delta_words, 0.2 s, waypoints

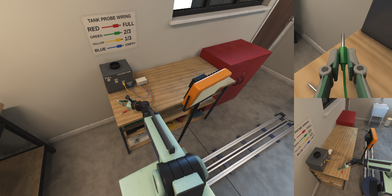R -204 725 609, -83 30 46, 41 -22 88, 13. Base. Camera 1623, 0 74 67, 100 0 0

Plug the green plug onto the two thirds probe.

R left 7 up 9 away 26 tipaway 2 cw 12 tipleft 3 close 13 B500500500
